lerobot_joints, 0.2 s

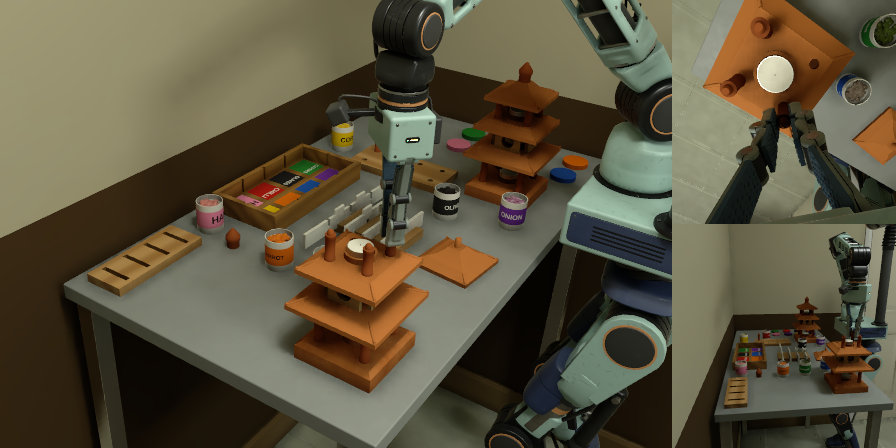R joints -40 37 43 80 -25 73 37, 237 512 213, -1 0 -100, 75 -67 -1, 14. Torso joints 399. Base. Camera -194 1317 748, 47 -72 -51, -83 -56 4
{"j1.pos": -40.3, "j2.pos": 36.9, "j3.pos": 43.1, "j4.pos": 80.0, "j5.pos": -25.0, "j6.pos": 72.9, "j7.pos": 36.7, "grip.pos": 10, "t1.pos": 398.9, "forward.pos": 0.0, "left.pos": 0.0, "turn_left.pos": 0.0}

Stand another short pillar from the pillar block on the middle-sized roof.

{"j1.pos": -40.3, "j2.pos": 37.0, "j3.pos": 43.0, "j4.pos": 80.1, "j5.pos": -25.0, "j6.pos": 72.8, "j7.pos": 36.8, "grip.pos": 21, "t1.pos": 398.9, "forward.pos": 0.0, "left.pos": 0.0, "turn_left.pos": 0.0}
